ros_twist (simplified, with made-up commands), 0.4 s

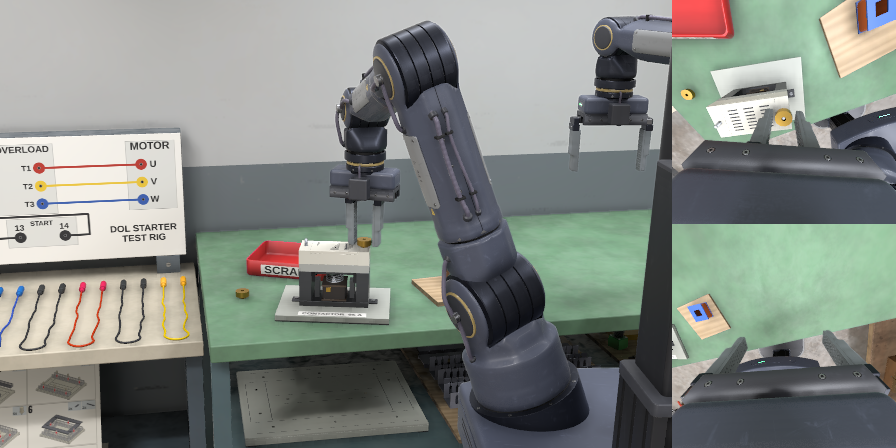R 450 -76 238, 0 0 -100, 0 -100 0, 110. L 359 364 130, 0 -1 -100, -33 -94 0, 31. Base. Camera -1059 454 577, 96 -3 -29, -3 -100 0

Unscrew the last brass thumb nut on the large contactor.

right_twist: {linear: {x: 0.000, y: 0.000, z: 0.000}, angular: {x: 0.00, y: 0.00, z: 0.00}}
right_gripper: {position: 0.110}
left_twist: {linear: {x: 0.000, y: 0.000, z: 0.001}, angular: {x: 0.01, y: 0.00, z: -2.04}}
left_gripper: {position: 0.031}
cmd_vel: {linear: {x: 0.000, y: 0.000}, angular: {z: 0.000}}
